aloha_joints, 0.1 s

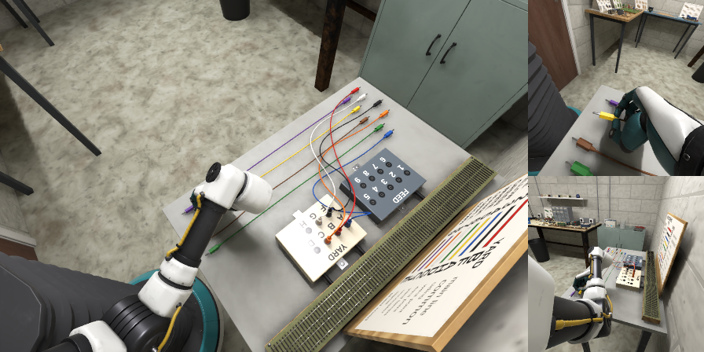R joints 23 13 83 60 -109 -45, 421 -183 21, -43 18 -89, 38 92 0, 0, tips 17 38 105, 20 54 107, 6 44 65, -10 40 58, -21 40 52. Torso joints 428. Base. Camera 292 -471 694, 40 25 -88, 45 -89 -5
[0.409, 0.234, 1.441, 1.045, -1.899, -0.784, 0.00, 0.017, 0.038, 0.105, 0.020, 0.054, 0.107, 0.006, 0.044, 0.065, -0.010, 0.040, 0.058, -0.021, 0.040, 0.052, 0.428, 0.000, 0.000, 0.000]

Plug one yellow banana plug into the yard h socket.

[0.413, 0.242, 1.470, 1.064, -1.918, -0.752, 0.00, 0.018, 0.042, 0.103, 0.020, 0.049, 0.105, 0.006, 0.044, 0.063, -0.010, 0.041, 0.057, -0.021, 0.041, 0.051, 0.428, 0.000, 0.000, 0.000]
